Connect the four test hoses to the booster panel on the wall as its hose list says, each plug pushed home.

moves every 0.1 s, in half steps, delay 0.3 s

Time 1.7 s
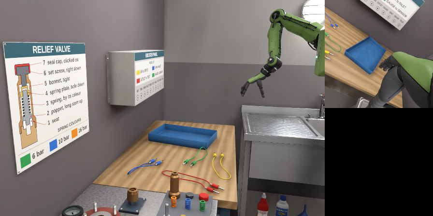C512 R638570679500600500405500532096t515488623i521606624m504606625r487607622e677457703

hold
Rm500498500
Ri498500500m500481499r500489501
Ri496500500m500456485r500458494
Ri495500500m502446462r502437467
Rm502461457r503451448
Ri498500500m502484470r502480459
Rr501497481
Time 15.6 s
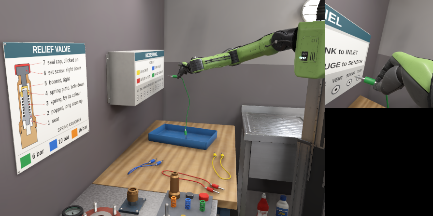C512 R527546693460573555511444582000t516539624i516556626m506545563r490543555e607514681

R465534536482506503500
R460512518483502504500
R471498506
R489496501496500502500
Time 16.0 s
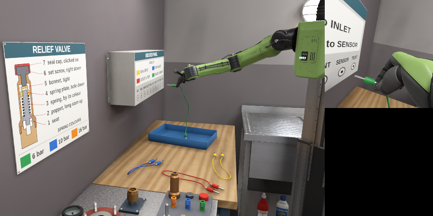C512 R525561705464579550521454586000t515539624i516557626m506545563r490543555e608523678

Rt502510497i502490497
Rt501506498i501494498r500500501
Rm500500501
Rr500499502
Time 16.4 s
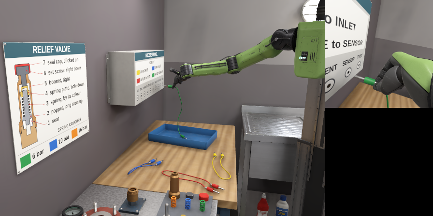C512 R520561707463581545522460589000t515539624i516557626m506545563r490543555e605525675

Rm500499502
R503498497
hold
hold
hold
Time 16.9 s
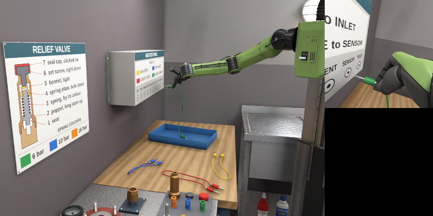C512 R520561707463581545522460589000t516538624i516557626m507545564r490542557e605525675

R495496503497502497500
R489492504493504496500
R487490502490506496500
R489492501490506496500
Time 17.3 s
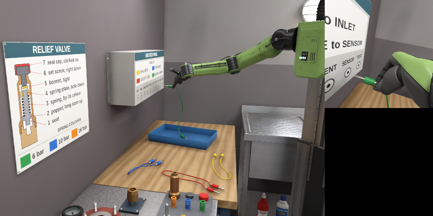C512 R521561706463581546522460589000t516538624i516557626m507544565r490542557e605525675

R489492501491506495500
R490492499491504495500
R493494499494502498500
R496498499
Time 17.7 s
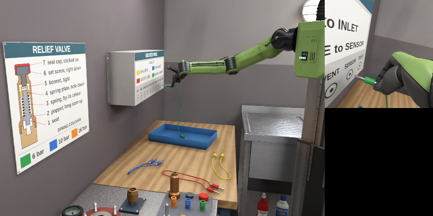C512 R518560707467585542525464590000t516538624i516557626m507544565r490542557e602526672

R494500500497500500500
R490498502496500502500
R489498504494500500500
R489500504494500500500
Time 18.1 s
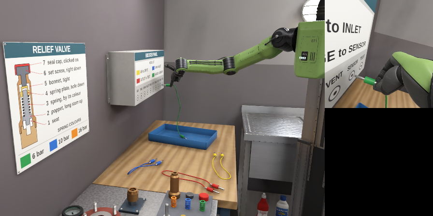C512 R517559707470587539525468591000t516538624i516557626m507544565r490542557e599526670

R486498504495500503500
R489498504495500503500
R493498502
hold
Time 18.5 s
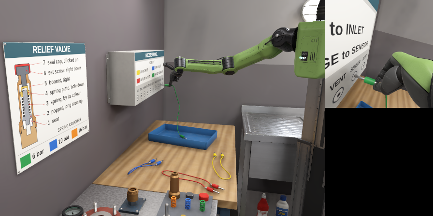C512 R515559708470588536526472592000t516538624i516557626m507544565r490542557e597526668

hold
hold
hold
R508502499506500500500
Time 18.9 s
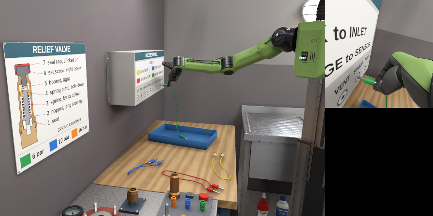C512 R513559708469589533526474593000t516538624i516557626m507544565r490542557e596526667

R517504499510498501500
R520504496510498501500
R520500496508500499500
R519500493507500498500
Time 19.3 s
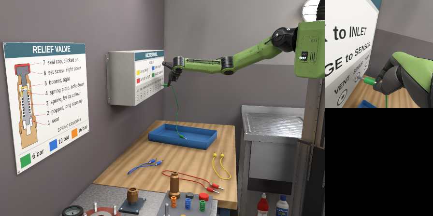C512 R513559708469589534526473593000t516538624i516557626m507544565r490542557e596526668

R521500492508500497500
R519500493507500498500
R515500495507500498500
R510500498
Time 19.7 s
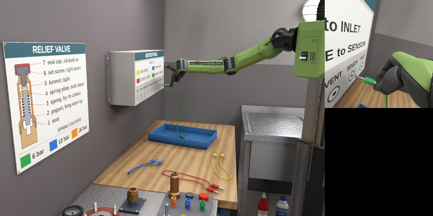C512 R517559707469586540525467591000t516538624i516557626m507544565r490542557e600526671

R504498498
hold
hold
R493500502497500500500
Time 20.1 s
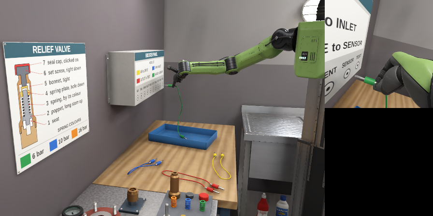C512 R520559707470585544525462589000t516538624i516557626m507544565r490542557e602526673

R486500504493500502500
R482500505493500502500
R483500504493500502500
R490500502
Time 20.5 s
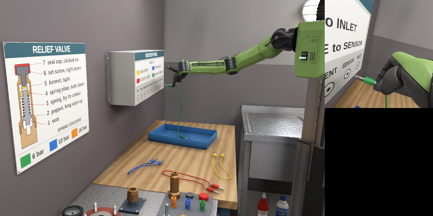C512 R520559707470585543525464590000t516538624i516557626m507544565r490542557e602526672

R496500502497500500500
R494498500497500500500
R490498502496500502500
R489498504496500502500
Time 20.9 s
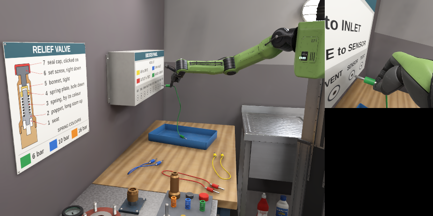C512 R517560708469587539525467591000t516538624i516557626m507544565r490542557e600526670

R486500504494500500500
R487500502494500500500
R489498504496500502500
hold
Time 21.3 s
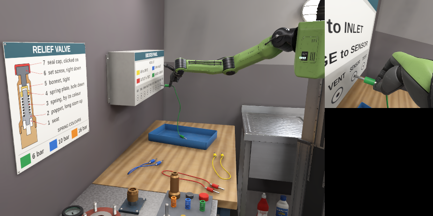C512 R515559708468587537525470592000t516538624i516557626m507544565r490542557e598526669

R497498500499500501500
hold
hold
hold
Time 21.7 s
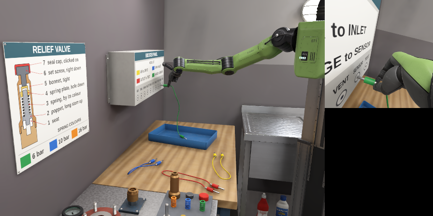C512 R513559709468588534525473593000t516538624i516557626m507544565r490542557e597526668

hold
R508500499500504497500
R517500496500508494500
R518500495501506496500
R518500492505502497500
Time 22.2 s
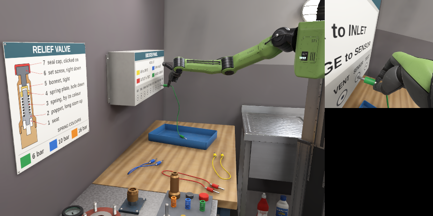C512 R513559709468588534525474593000t515538624i516557626m507544565r490542557e596526667

R519500493508500497500
R522500493510500498500
R521500494508500499500
R517500493507500498500
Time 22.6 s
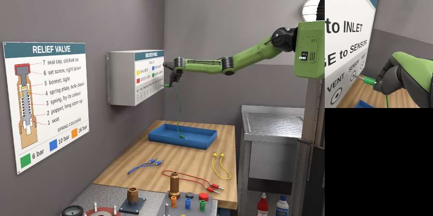C512 R516560708471589536528471592000t515538624i516557626m507544565r490542557e597526668

hold
hold
hold
hold
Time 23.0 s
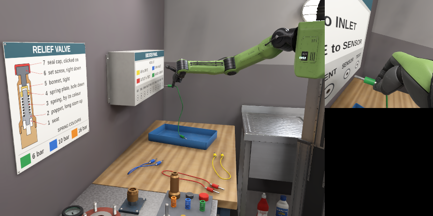C512 R520560707472587542527466590000t515538624i516557626m507544565r490542557e601526671

R489500504497498503500
R476498509495496506500
R476498509493496505500
R482498505495498503500
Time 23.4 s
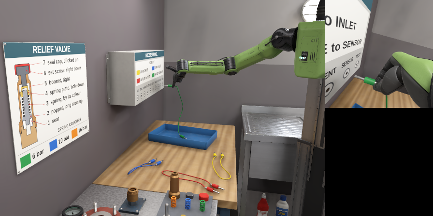C512 R520560707472587542527465590000t515538624i516557626m507544565r490542557e601526671

R486500504495500503500
R489498504495500503500
R489498504494500500500
R489498504494500500500
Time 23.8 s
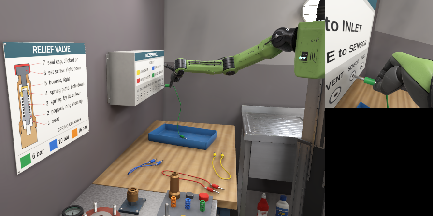C512 R515560708469587537526470592000t515538624i516557626m507544565r490542557e599526669

hold
R497500500499500501500
hold
hold
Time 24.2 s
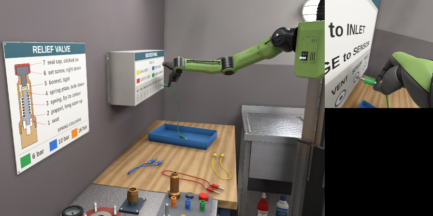C512 R513559709468589534527474593000t515538624i516557626m507544565r490542557e596526667

hold
hold
R507498498497506495500
R517496496494512492500
R518498495497510492500
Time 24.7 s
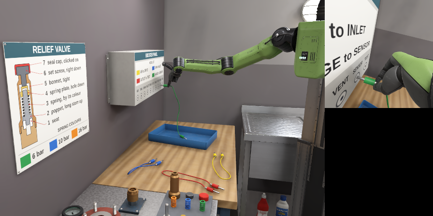C512 R513559709468589534527474593000t515538624i516557626m507544565r490542557e596526667

R519500493504504496500
R521500492508502497500
R522498493510500498500
R519500493510500498500
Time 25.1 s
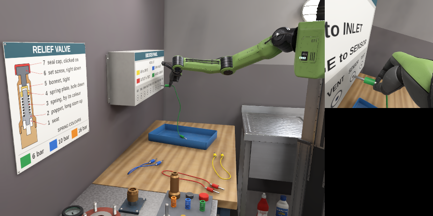C512 R516559708474591533531475592000t515538624i516557626m507544565r490542557e595526666

R515500495507500498500
R508500497
hold
hold
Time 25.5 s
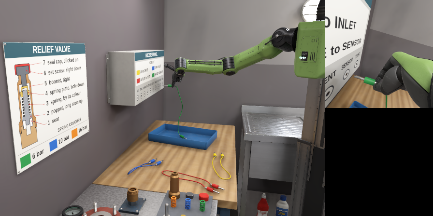C512 R520559707475589539531469590000t515538624i516557626m507544565r490542557e598526669

R494498500500498503500
R487498502499494504500
R483500504500492506500
R483500504500492506500
R490500502
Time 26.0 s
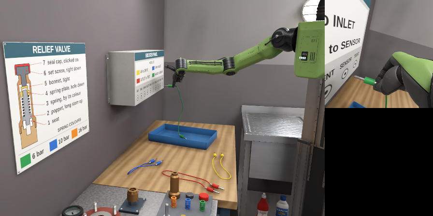C512 R520559707475588540531468590000t515538624i516557626m507544565r490542557e599527669

R494498500
R494498500497500500500
R490498502496500502500
R487500502495500503500
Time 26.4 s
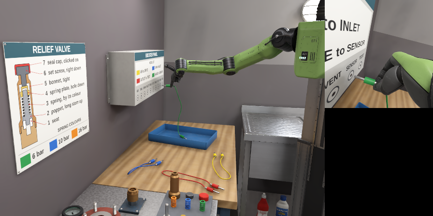C512 R517559708470587539527469591000t515538624i516557626m507544565r490542557e599526669

R486500504493500502500
R488498505493500502500
R489498504
R494500500497500500500
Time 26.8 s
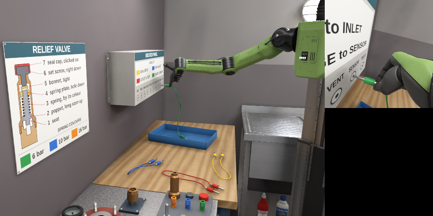C512 R515559708469588536528472592000t515538624i516557626m507544565r490542557e598526668

hold
hold
hold
hold
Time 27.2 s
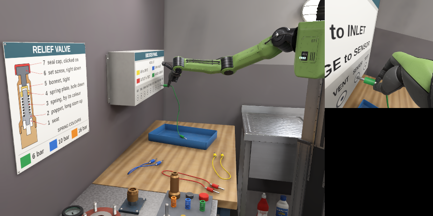C512 R513559709469589533528475593000t515538624i516557626m507544565r490542557e596526667

R507498498498504496500
R514498496497508492500
R517498493501506493500
R518498492505502497500
R522500493508502497500
